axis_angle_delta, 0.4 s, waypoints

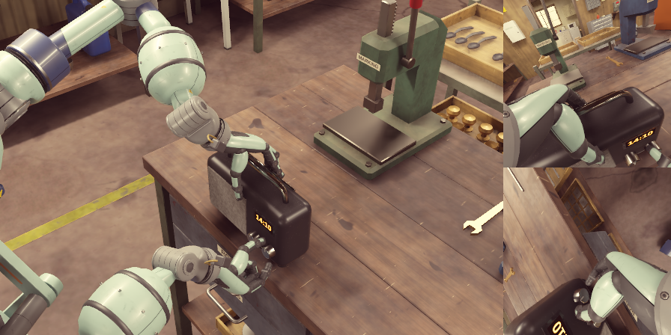R 560 281 874, 32 94 -9, 32 -20 -93, 26, tips 15 18 124, 16 75 125, 6 43 74, -10 40 66. L 511 387 961, 23 -10 -97, -54 -84 -4, 85, tips 16 1 124, 21 -103 125, 4 -94 125, -13 -94 121. Camera 806 -470 1775, -26 72 -65, 94 34 0

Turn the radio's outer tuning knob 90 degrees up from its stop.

right position: 0.1 0.1 0.0; rotation: -0.82 0.55 0.15 0.1; gripper: 2.6; thumb: 0.0 0.0 0.0; middle: 0.0 -0.1 0.0; ring: 0.0 0.0 -0.1
left position: -0.2 0.0 -0.5; rotation: 0.03 0.99 0.12 0.3; gripper: 6.9; thumb: 0.1 -4.1 -0.4; index: -0.1 1.6 0.3; middle: 0.1 1.0 -0.1; ring: 0.0 0.5 0.0
